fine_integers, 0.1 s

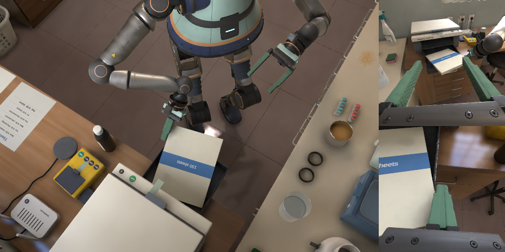R 374 -357 58, 39 -54 -74, -81 -59 1, 0. L 396 3 280, 37 -89 -24, -92 -40 5, 80. Camera 907 -386 1281, -40 10 -91, 34 94 -5
37380,-35703,5834,23749,-11994,9071,0,39560,324,27969,17258,-10848,13004,8000

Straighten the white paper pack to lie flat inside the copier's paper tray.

38116,-33509,5833,23981,-11771,9232,41,40834,-2679,23680,18486,-10928,12594,8000
